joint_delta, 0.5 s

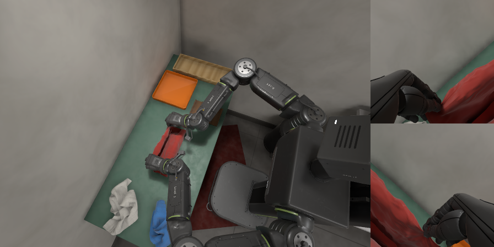R joints 91 31 -111 103 26 -65 97, 596 -96 904, 32 0 -95, 95 0 32, 0, tips 12 37 105, 18 42 106, 5 43 106, -10 38 102, -23 40 91. L joints 100 34 -121 105 28 -58 102, 598 104 913, 32 0 -95, -95 0 -32, 0, tips 13 -40 104, 18 -47 107, 3 -45 107, -11 -39 102, -23 -40 92. Torso joints 676. Base. Camera 383 213 1783, 15 -36 -92, -93 -36 -1

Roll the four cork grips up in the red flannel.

R480517486571425444552500t507539475i497477487m499487492r500501500l500500500 L484522485583412433565500t505462475i498525487m501515491r500500500l500500500 B500500500
